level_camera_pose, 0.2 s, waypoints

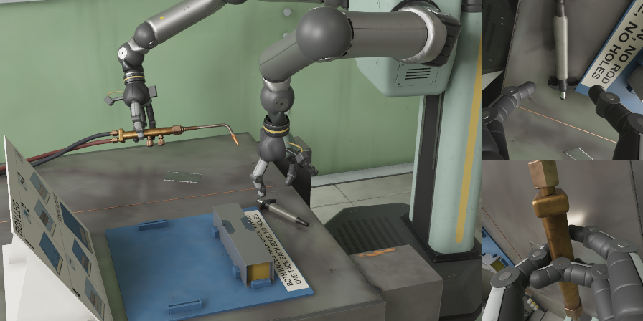R -285 805 1903, 15 82 -55, 12 54 83, 0, tips 0 -16 147, 23 12 146, 0 -20 106, -23 17 148. L 73 794 1560, 0 99 11, -80 6 -59, 60, tips 0 39 145, 23 -103 129, 0 -38 146, -23 -102 129. Base. Camera 1330, 0 42 91, 100 1 0
R429701726515582445512554583000t500500500i500500500m500500500r500500500 L518699640500599511420506441060t500500500i500500500m500500500r500500500 B500500500

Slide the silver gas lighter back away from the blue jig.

R429701726516582445512554584000t500521491i500491496m500493500r500485493 L521700639503600502427504432060i500499500m500500501
